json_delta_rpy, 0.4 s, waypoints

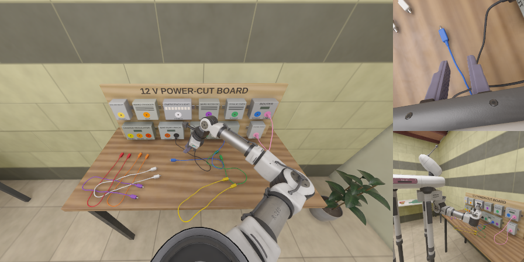R 742 88 893, 7 51 -86, 99 -12 1, 27. Base. Camera 255 5 1441, 76 4 -65, 6 -100 0

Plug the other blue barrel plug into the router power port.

{"arm": {"position": {"x": -14.1, "y": 55.9, "z": -17.6}, "rotation": {"roll": -0.2, "pitch": 0.0, "yaw": 10.2}}, "base": {"forward": 0.2, "left": 0.0, "turn_left": 0.0}}
